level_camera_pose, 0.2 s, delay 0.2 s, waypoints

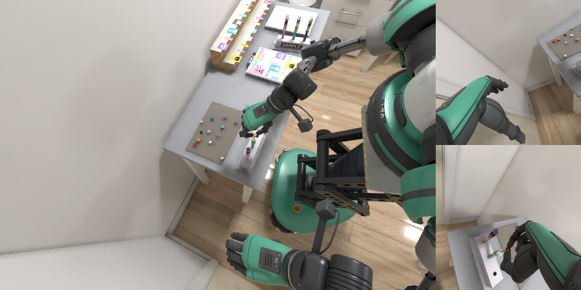R 62 588 283, 0 100 -1, -98 0 -22, 2, tips 18 34 106, 19 58 108, 7 43 67, -10 41 60, -21 40 54. L 42 521 -38, 0 100 0, 98 0 -22, 96, tips 15 12 123, 21 -106 124, 4 -106 125, -13 -107 122, -28 -104 102. Base. Camera 1537, -9 92 39, 100 10 0
R516647321500600499402500478002t500500500i500500500m500500500r500500500l500500500 L511630241500600500598500478096t500500500i500500500m500500500r500500500l500500500 B500500500

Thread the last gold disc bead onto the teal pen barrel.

R516648321500600499402500478000t500502499i501498499m500500501
